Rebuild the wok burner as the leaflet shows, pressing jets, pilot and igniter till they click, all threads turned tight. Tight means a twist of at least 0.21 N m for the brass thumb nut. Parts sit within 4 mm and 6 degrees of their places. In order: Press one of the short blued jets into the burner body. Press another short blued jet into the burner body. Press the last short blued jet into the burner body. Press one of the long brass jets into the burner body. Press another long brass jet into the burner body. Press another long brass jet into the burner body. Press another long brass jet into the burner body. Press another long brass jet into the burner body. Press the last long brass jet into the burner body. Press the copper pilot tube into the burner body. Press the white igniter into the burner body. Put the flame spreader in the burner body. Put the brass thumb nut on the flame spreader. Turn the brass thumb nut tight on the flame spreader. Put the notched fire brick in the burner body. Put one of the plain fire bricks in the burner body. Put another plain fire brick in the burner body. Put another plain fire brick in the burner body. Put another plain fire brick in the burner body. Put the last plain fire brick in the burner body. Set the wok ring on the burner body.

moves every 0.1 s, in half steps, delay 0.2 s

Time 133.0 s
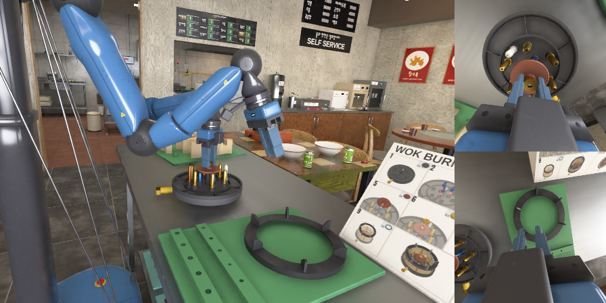C515 R529543412541591496540479411022e443539419 L483573470500600500443500418027e409527499

L501500504503616500500
L501500504501616499500
L501500504501616499500
L501500504501616499500
L501500504501616499500
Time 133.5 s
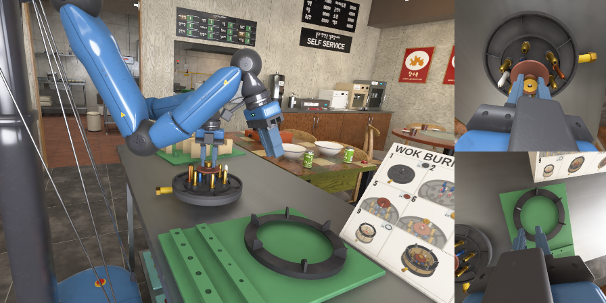C515 R529543412541591496540479411022e443539419 L483573470500600500401500514027e409527498

L503500503501616499500
L503500503501618499500
L504500504501618499500
L504500504501608499512
L503500503501568499500
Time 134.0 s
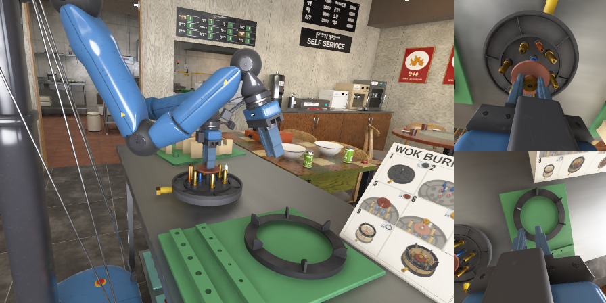C515 R529543412541591496540479411022e443539420 L483574471500600500480500598027e409527499

L503500503501518499500
L503500503500458500500
L501500501500408500500
L500498500500386500500
L499498499500384500500
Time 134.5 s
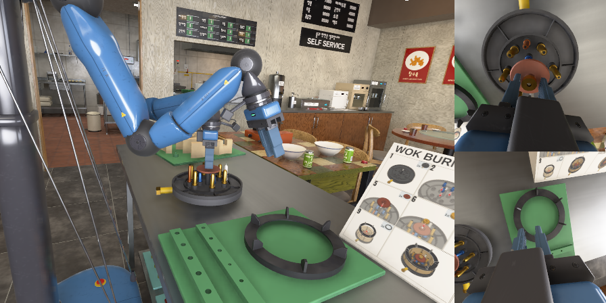C515 R529543412540591496541479411022e443539420 L484574471500600500486500599039e409527499

L499500499500384500500
L499500501500382500500
L499500501500382500500
L500500500500384500500
L500500500500384500500
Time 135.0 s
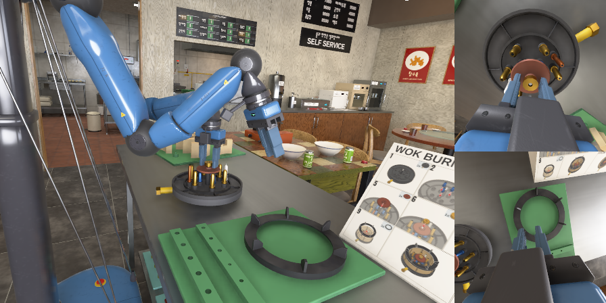C515 R529543412540591496540479411022e443539419 L484574471500600500402500521039e409527499

L500498500500382500500
L500498500500382500500
L500500500499384499500
L497500500499384499500
L497500500500382500500
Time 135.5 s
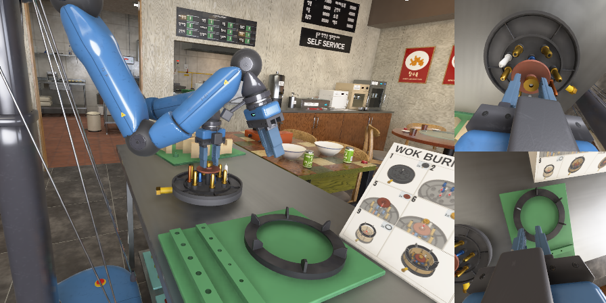C515 R529543412540591496540479411022e443539419 L484573471500600501430501429039e410527498

L500498500500382500500
L500498500499384499500
L500500500499384499500
L500500500499382501500
L500498500499382501500
